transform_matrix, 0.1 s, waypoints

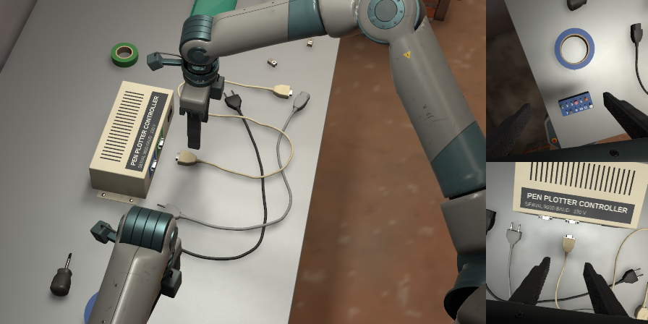R 671 -444 995, 1 0 -100, 17 -99 0, 60. L 568 -17 1053, 0 0 -100, 0 -100 0, 128. Camera 285 491 2291, 17 -56 -81, -93 -36 5
right matrix: 0.985 0.171 0.010 0.671 0.171 -0.985 0.002 -0.444 0.010 0.000 -1.000 0.995; gripper: 0.060
left matrix: 1.000 0.001 -0.002 0.568 0.001 -1.000 0.002 -0.017 -0.002 -0.002 -1.000 1.053; gripper: 0.128

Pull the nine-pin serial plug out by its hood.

right matrix: 0.986 0.167 0.001 0.665 0.167 -0.986 -0.001 -0.446 0.001 0.001 -1.000 1.003
left matrix: 1.000 0.001 -0.001 0.568 0.001 -1.000 0.001 -0.017 -0.001 -0.001 -1.000 1.053
